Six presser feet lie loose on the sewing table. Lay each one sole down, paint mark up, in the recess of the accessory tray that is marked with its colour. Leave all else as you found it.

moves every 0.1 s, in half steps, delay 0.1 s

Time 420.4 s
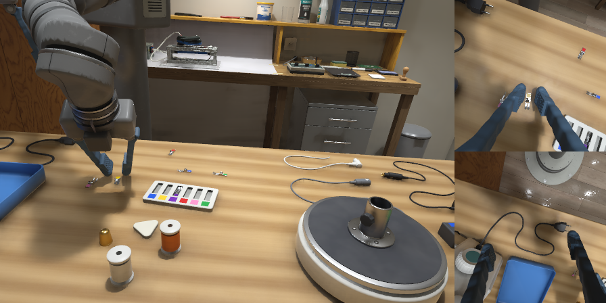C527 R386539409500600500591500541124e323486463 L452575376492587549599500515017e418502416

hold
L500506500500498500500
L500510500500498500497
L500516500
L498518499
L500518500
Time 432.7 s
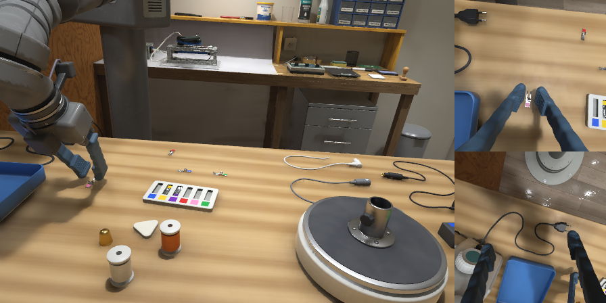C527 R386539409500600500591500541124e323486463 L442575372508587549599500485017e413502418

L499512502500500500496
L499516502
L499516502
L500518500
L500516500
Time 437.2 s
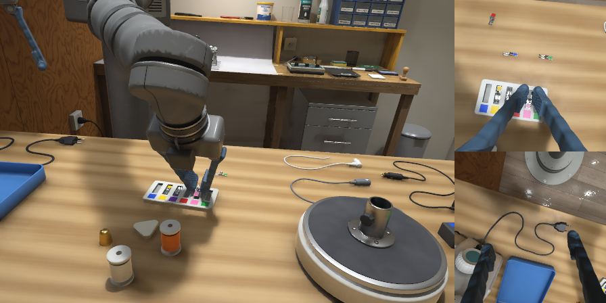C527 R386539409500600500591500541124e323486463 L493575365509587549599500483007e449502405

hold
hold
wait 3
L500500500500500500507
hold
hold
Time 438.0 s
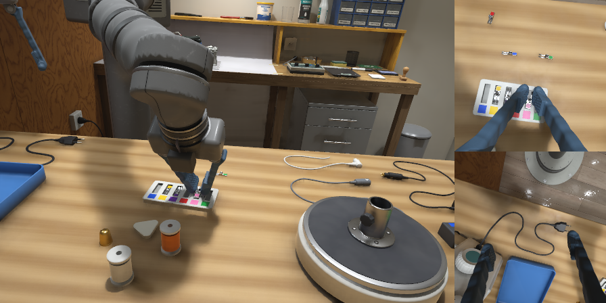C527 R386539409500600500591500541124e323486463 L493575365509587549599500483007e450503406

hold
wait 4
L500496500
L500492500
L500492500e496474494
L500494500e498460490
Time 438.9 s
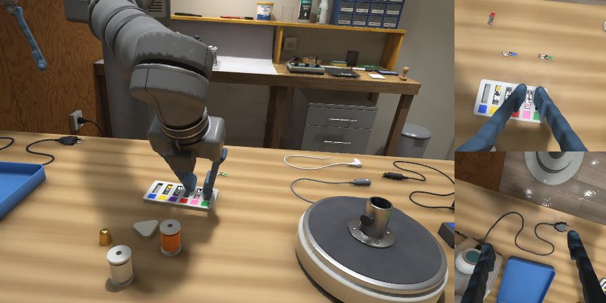C527 R386539409500600500591500541124e323486463 L493575365509587549599500483014e449503405

Le501450487
Le504450486
L498500499500500500500e508450488
Le511450490
Le516450490
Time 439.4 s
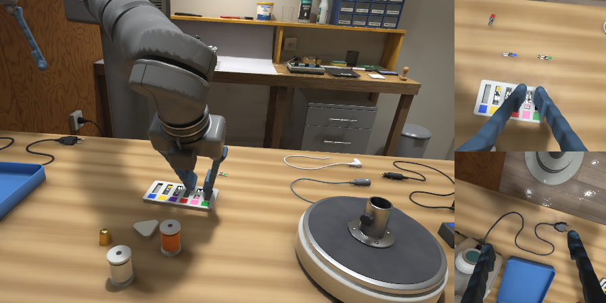C527 R386539409500600500591500541124e323486463 L493574365508587549599500483014e450494403

L498500499500500500503e519452491
L497496507e502452495
L490490522e475452497
L479486546500502500500e437444504
L467484573500504500500
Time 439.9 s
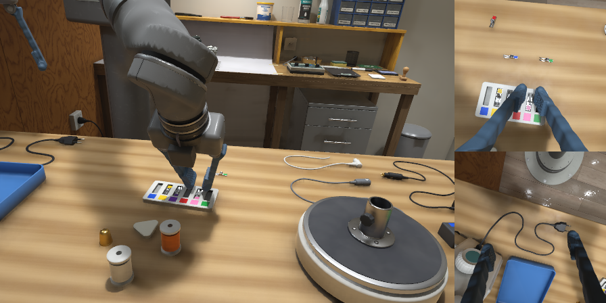C527 R386539409500600500591500541124e323486463 L492574367508587549599500484016e451484402

L459486596501506498500
L453490608501506498500
L451494614501506498500e389450535
L452496616503506499500e399456538
L452500616503506499500e408462542
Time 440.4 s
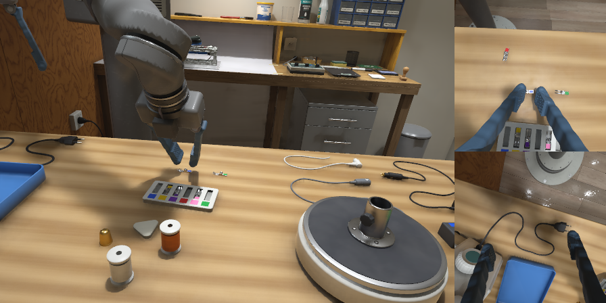C527 R386539409500600500591500541124e323486463 L483572386510587548598500480017e430472406

L451504614503506499500
L457508599502506501500e435474536
L467514577e461474524
L479516550e484480510
L489514528e497490503
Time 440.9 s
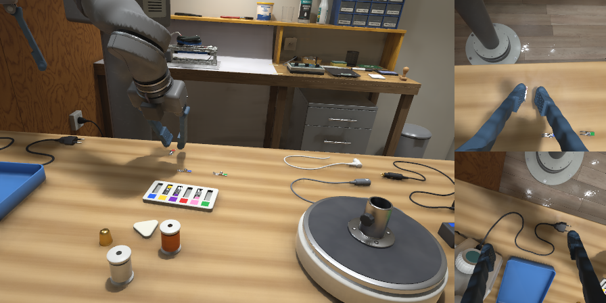C527 R386539409500600500591500541124e323486463 L475573406512587548597500476017e414465414

L495510511e500498500
Le501500498
hold
hold
L500502500
L500506500
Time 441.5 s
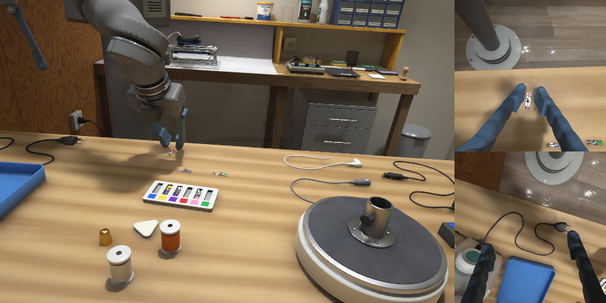C527 R386539409500600500591500541124e323486463 L474575408512587548597500476017e414465414

L500512500500502500496
L500516500
L500518500
L500518500
L500516500
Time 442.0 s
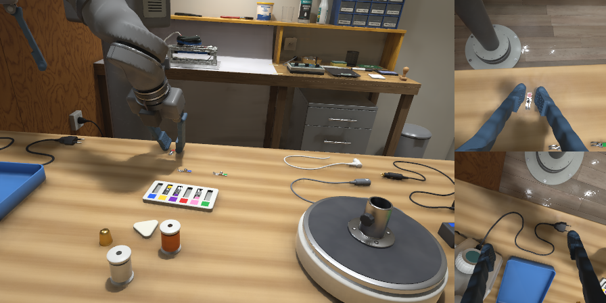C527 R386539409500600500591500541124e323486463 L474577408512587548597500475013e414466414

hold
L500510500500500500496
hold
hold
hold
L499510502500500500497
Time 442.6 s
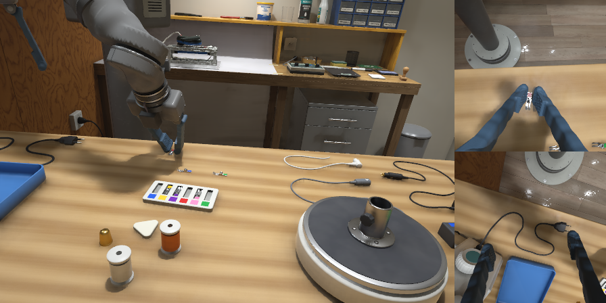C527 R386539409500600500591500541124e323486463 L474578408512587548597500475009e414467413

hold
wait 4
L501500503
L500492500
L505480489
L511468472500498500500
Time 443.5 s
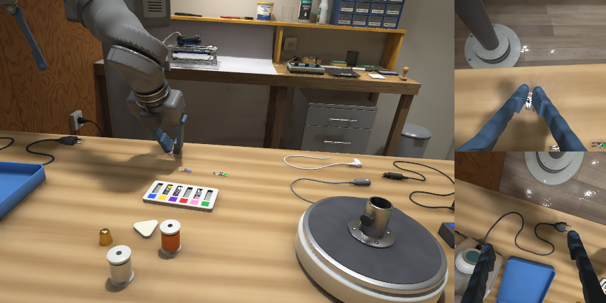C527 R386539409500600500591500541124e323486463 L474578408512587548597500475006e414467414

L519464443500496500500e534484483
L527470420e551494475
L533480403500494500500e565510468
L536490396500494500500e573526465
L538496392500494500500e580536464
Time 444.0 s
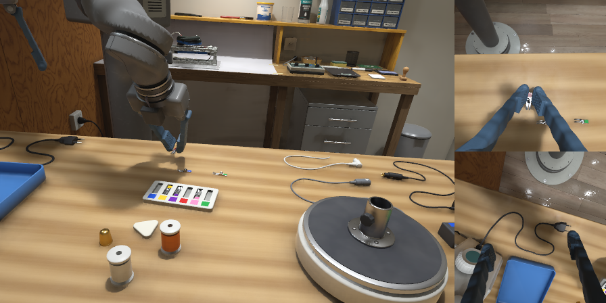C527 R386539409500600500591500541124e323486463 L478572396511587549597500477006e421466410

L539498390500494500500e587542467
L539502390e593548470
L536506396498496499500
L532510416498496499500
L524512438
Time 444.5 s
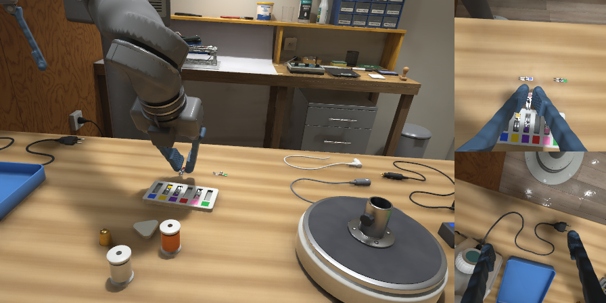C527 R386539409500600500591500541124e323486463 L485572375510586550598500481006e439475403

L515512463497498501500e537540495
L505512480e513530500
L501508492
hold
hold
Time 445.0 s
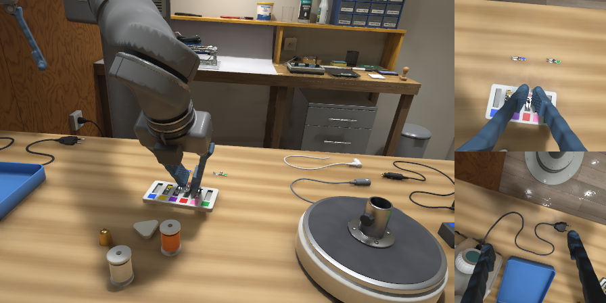C527 R386539409500600500591500541124e323486463 L488574366509586549598500482006e447483402

hold
L500504500
L500506500
L500508500
L500506500
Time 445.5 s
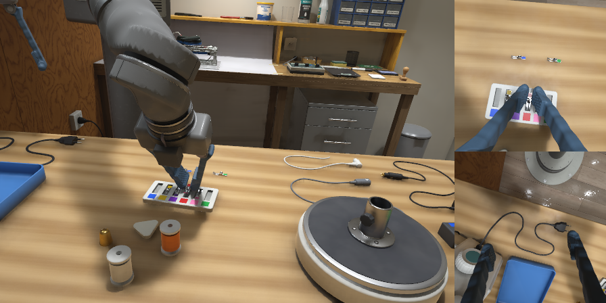C527 R386539409500600500591500541124e323486463 L488575366509587549598500482006e447484402

L500504500
hold
hold
hold
L500500500500500500506
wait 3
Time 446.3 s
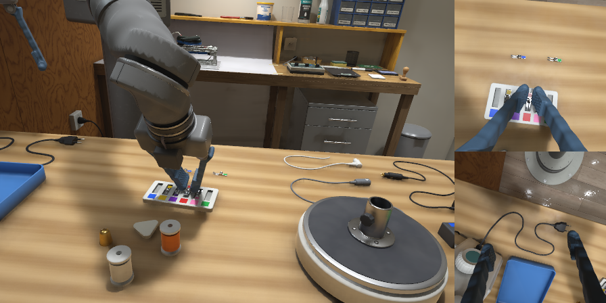C527 R386539409500600500591500541124e323486463 L488575366509587549598500482006e447484402

hold
hold
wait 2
L500496500
L500492500500498500504
L504486506500490500500
